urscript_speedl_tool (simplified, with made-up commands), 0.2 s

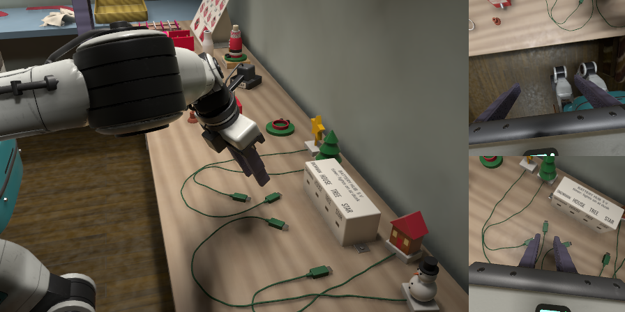R 41 475 724, 37 88 29, 60 1 -80, 31. L -294 269 885, 0 100 0, 26 0 -97, 128. Base. Camera 568, 0 51 86, 100 0 0

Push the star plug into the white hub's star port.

right: speedl(in_tool([0.040, -0.019, 0.090, -0.01, 0.09, -0.06]), a=5)
right: rq_move(193)
left: speedl(in_tool([0.000, 0.000, 0.000, 0.00, 0.00, 0.00]), a=5)
left: rq_move(0)
set_base([0.000, 0.000, 0.00])
